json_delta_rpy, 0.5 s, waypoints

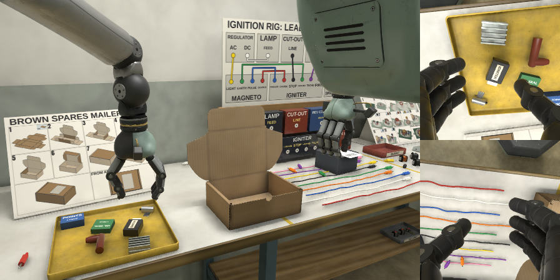R 375 -232 178, -1 0 -100, -18 98 0, 45, tips 0 -32 145, 23 31 147, 0 31 147, -23 31 147. L 427 332 130, 0 1 -100, 18 98 1, 58, tips 0 39 145, 23 -37 146, 0 -37 146, -23 -37 147. Base. Camera -224 429 416, 89 -38 -25, -40 -92 -1

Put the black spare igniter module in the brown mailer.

{"right": {"position": {"x": 0.0, "y": -0.5, "z": -0.2}, "rotation": {"roll": 0.1, "pitch": 0.0, "yaw": 0.0}, "thumb": {"thumb_x": 0.0, "thumb_y": 0.3, "thumb_z": 0.0}, "index": {"index_x": 0.0, "index_y": -0.3, "index_z": -0.1}, "middle": {"middle_x": 0.0, "middle_y": -0.3, "middle_z": -0.1}, "ring": {"ring_x": 0.0, "ring_y": -0.3, "ring_z": 0.0}}, "left": {"position": {"x": 39.6, "y": 10.0, "z": -29.9}, "rotation": {"roll": 0.1, "pitch": -0.4, "yaw": -12.2}, "grip": 0.47, "thumb": {"thumb_x": 0.0, "thumb_y": 1.6, "thumb_z": 0.0}, "index": {"index_x": 0.0, "index_y": -0.7, "index_z": 0.0}, "middle": {"middle_x": 0.0, "middle_y": -0.8, "middle_z": 0.0}, "ring": {"ring_x": 0.0, "ring_y": -0.8, "ring_z": 0.0}}}
